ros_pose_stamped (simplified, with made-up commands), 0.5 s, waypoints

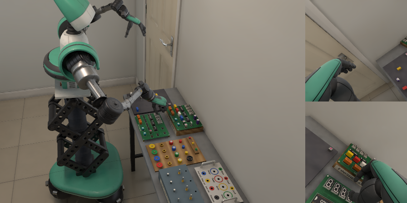R 456 -208 71, 6 0 -100, 100 2 6, 12, tips 14 27 124, 15 66 125, 7 43 72, -10 40 64, -22 39 57. L 400 201 390, 0 0 -100, -100 0 0, 96, tips 15 12 123, 21 -106 124, 4 -106 125, -13 -107 122, -28 -104 102. Base. Camera 30 -1479 1119, 23 77 -59, 96 -27 2
right_pose: {position: {x: 0.4564, y: -0.2082, z: 0.0711}, orientation: {x: 0.701, y: 0.713, z: 0.023, w: 0.023}}
right_gripper: {position: 0.0123}
right_thumb: {thumb_x: 0.0145, thumb_y: 0.0274, thumb_z: 0.1239}
right_index: {index_x: 0.0150, index_y: 0.0662, index_z: 0.1252}
right_middle: {middle_x: 0.0066, middle_y: 0.0432, middle_z: 0.0719}
right_ring: {ring_x: -0.0095, ring_y: 0.0402, ring_z: 0.0642}
right_little: {little_x: -0.0216, little_y: 0.0394, little_z: 0.0574}
left_pose: {position: {x: 0.3998, y: 0.2010, z: 0.3901}, orientation: {x: -0.707, y: 0.707, z: 0.001, w: 0.000}}
left_gripper: {position: 0.0960}
left_thumb: {thumb_x: 0.0151, thumb_y: 0.0120, thumb_z: 0.1231}
left_index: {index_x: 0.0211, index_y: -0.1057, index_z: 0.1242}
left_middle: {middle_x: 0.0040, middle_y: -0.1062, middle_z: 0.1253}
left_ring: {ring_x: -0.0125, ring_y: -0.1069, ring_z: 0.1216}
left_little: {little_x: -0.0281, little_y: -0.1044, little_z: 0.1022}
base: {forward: 0.0000, left: 0.0000, turn_left: 0.000}

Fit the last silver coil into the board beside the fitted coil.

right_pose: {position: {x: 0.5596, y: -0.0834, z: 0.0484}, orientation: {x: 0.708, y: 0.705, z: 0.022, w: 0.020}}
right_thumb: {thumb_x: 0.0146, thumb_y: 0.0272, thumb_z: 0.1239}
right_index: {index_x: 0.0149, index_y: 0.0653, index_z: 0.1251}
right_middle: {middle_x: 0.0066, middle_y: 0.0432, middle_z: 0.0738}
right_ring: {ring_x: -0.0096, ring_y: 0.0403, ring_z: 0.0651}
right_little: {little_x: -0.0211, little_y: 0.0389, little_z: 0.0593}
left_pose: {position: {x: 0.3997, y: 0.2010, z: 0.3901}, orientation: {x: -0.707, y: 0.707, z: 0.001, w: 0.000}}
base: {forward: 0.0000, left: -0.0001, turn_left: 0.000}
